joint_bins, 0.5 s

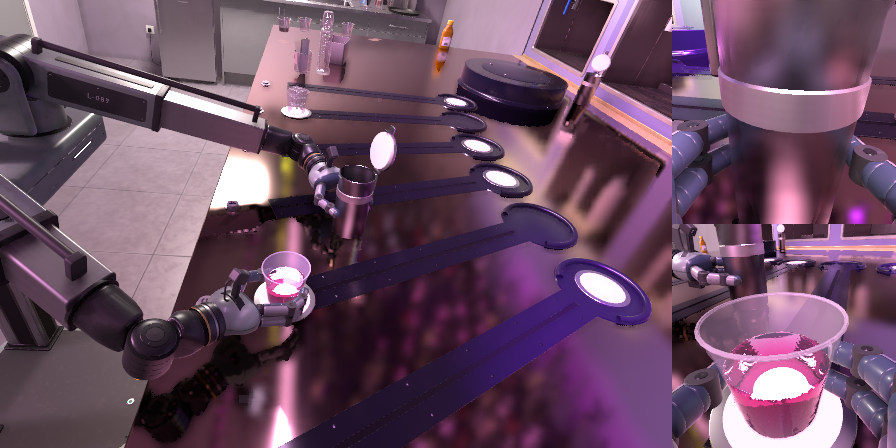R joints 30 73 99 84 -73 -14, 649 -249 41, 69 70 -19, 71 -71 0, 61, tips 0 -44 145, 12 36 146, -12 33 146. L joints 3 77 214 88 -62 -11, 787 -7 59, 49 -86 -14, -87 -50 0, 71, tips 0 47 145, 12 -41 147, -12 -41 147. Torso joints 678. Camera 645 -759 555, 12 80 -58, 99 -6 13

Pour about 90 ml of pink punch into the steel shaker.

124 140 120 122 131 142 93 128 128 128 128 128 128 128 128 128 128 128 128 128 128 128 113 128 128 128 128 128 128 128 128 128 128
